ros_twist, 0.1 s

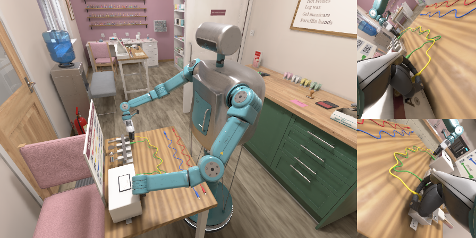R 506 -246 858, 3 0 -100, 0 100 0, 0, tips 20 38 105, 19 57 107, 7 45 63. L 507 191 860, 5 0 -100, 1 100 0, 0, tips 19 -37 106, 19 -57 107, 6 -45 63. Base. Camera 518 741 1640, -28 -79 -55, -94 33 0

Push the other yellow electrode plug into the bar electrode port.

right_twist: {linear: {x: -0.019, y: -0.001, z: 0.001}, angular: {x: 0.00, y: 0.00, z: 0.00}}
right_gripper: {position: 0.000}
right_thumb: {thumb_x: 0.000, thumb_y: 0.000, thumb_z: 0.000}
right_index: {index_x: 0.000, index_y: 0.000, index_z: 0.000}
right_middle: {middle_x: 0.000, middle_y: 0.000, middle_z: 0.000}
left_twist: {linear: {x: -0.016, y: -0.003, z: 0.000}, angular: {x: 0.02, y: 0.01, z: -0.06}}
left_gripper: {position: 0.000}
left_thumb: {thumb_x: 0.000, thumb_y: 0.000, thumb_z: 0.000}
left_index: {index_x: 0.000, index_y: 0.000, index_z: 0.000}
left_middle: {middle_x: 0.000, middle_y: 0.000, middle_z: 0.000}
cmd_vel: {linear: {x: 0.004, y: 0.000}, angular: {z: 0.00}}
